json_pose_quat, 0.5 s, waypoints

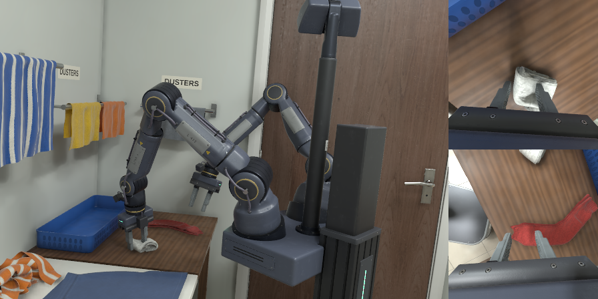R 446 36 112, 7 31 -95, 94 31 17, 44. L 441 311 25, 10 -19 -98, 1 -98 19, 46. Base. Camera -678 1130 552, 67 -73 -13, -73 -68 8
{"right": {"position": [0.446, 0.036, 0.112], "rotation": [0.061, -0.569, -0.806, -0.150], "gripper": 0.044}, "left": {"position": [0.441, 0.311, 0.025], "rotation": [0.097, 0.994, 0.010, 0.050], "gripper": 0.046}, "base": [0.000, 0.000, 0.000]}

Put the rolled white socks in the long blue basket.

{"left": {"position": [0.441, 0.296, 0.023], "rotation": [0.095, 0.994, 0.009, 0.052], "gripper": 0.021}}
